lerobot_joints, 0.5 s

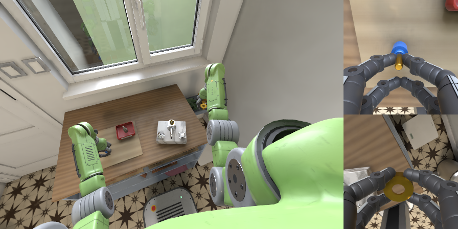R joints 23 4 76 26 130 134 -137, 531 -390 190, 0 0 -100, -43 -90 0, 9, tips 21 -14 143, 18 12 144, -18 14 145, -18 -20 145. L joints 10 -15 58 56 136 125 -144, 483 268 63, 0 0 -100, 0 -100 0, 3, tips 18 7 147, 18 -12 147, -18 -5 145, -18 6 145. Torso joints 770. Base. Camera 104 -24 807, 56 -19 -81, -32 -95 0
{"right_j1.pos": 23.2, "right_j2.pos": 4.1, "right_j3.pos": 75.8, "right_j4.pos": 25.9, "right_j5.pos": 130.4, "right_j6.pos": 134.0, "right_j7.pos": -137.3, "right_grip.pos": 7, "right_thumb_x.pos": 20.8, "right_thumb_y.pos": -13.6, "right_thumb_z.pos": 143.4, "right_index_x.pos": 18.4, "right_index_y.pos": 11.6, "right_index_z.pos": 143.9, "right_middle_x.pos": -18.4, "right_middle_y.pos": 14.1, "right_middle_z.pos": 144.8, "right_ring_x.pos": -18.4, "right_ring_y.pos": -19.8, "right_ring_z.pos": 145.3, "left_j1.pos": 10.0, "left_j2.pos": -14.5, "left_j3.pos": 58.4, "left_j4.pos": 56.4, "left_j5.pos": 136.4, "left_j6.pos": 124.7, "left_j7.pos": -143.7, "left_grip.pos": 3, "left_thumb_x.pos": 18.4, "left_thumb_y.pos": 7.2, "left_thumb_z.pos": 146.8, "left_index_x.pos": 18.4, "left_index_y.pos": -12.3, "left_index_z.pos": 146.8, "left_middle_x.pos": -18.4, "left_middle_y.pos": -5.4, "left_middle_z.pos": 145.4, "left_ring_x.pos": -18.4, "left_ring_y.pos": 5.7, "left_ring_z.pos": 145.4, "t1.pos": 769.5, "forward.pos": 0.0, "left.pos": 0.0, "turn_left.pos": 0.0}

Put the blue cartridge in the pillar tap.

{"right_j1.pos": 23.2, "right_j2.pos": 4.1, "right_j3.pos": 75.9, "right_j4.pos": 25.9, "right_j5.pos": 130.4, "right_j6.pos": 134.0, "right_j7.pos": -137.4, "right_grip.pos": 0, "right_thumb_x.pos": 18.8, "right_thumb_y.pos": 3.1, "right_thumb_z.pos": 135.0, "right_index_x.pos": 18.4, "right_index_y.pos": -17.6, "right_index_z.pos": 126.7, "right_middle_x.pos": -18.4, "right_middle_y.pos": -17.1, "right_middle_z.pos": 126.7, "right_ring_x.pos": -18.4, "right_ring_y.pos": 14.5, "right_ring_z.pos": 127.1, "left_j1.pos": 9.4, "left_j2.pos": -16.3, "left_j3.pos": 63.5, "left_j4.pos": 56.5, "left_j5.pos": 132.8, "left_j6.pos": 130.5, "left_j7.pos": -146.6, "left_grip.pos": 0, "left_thumb_x.pos": 18.4, "left_thumb_y.pos": -5.7, "left_thumb_z.pos": 140.3, "left_index_x.pos": 18.4, "left_index_y.pos": 6.1, "left_index_z.pos": 138.2, "left_middle_x.pos": -18.4, "left_middle_y.pos": 8.5, "left_middle_z.pos": 138.3, "left_ring_x.pos": -18.4, "left_ring_y.pos": -8.3, "left_ring_z.pos": 138.3, "t1.pos": 769.6, "forward.pos": 0.1, "left.pos": -0.1, "turn_left.pos": 0.0}
